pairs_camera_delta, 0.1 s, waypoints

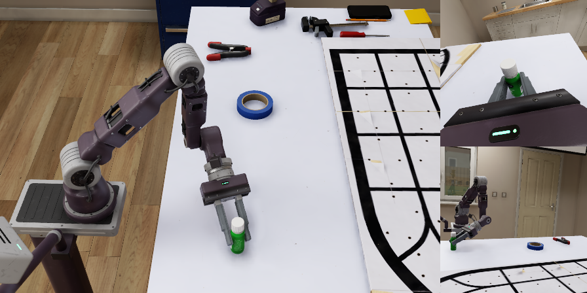R 42 215 1236, 26 93 -27, -96 21 -20, 32. Camera 1073, -1 -71 -70

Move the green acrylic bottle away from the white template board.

position x=+0 y=-1 z=-1 grip=+34
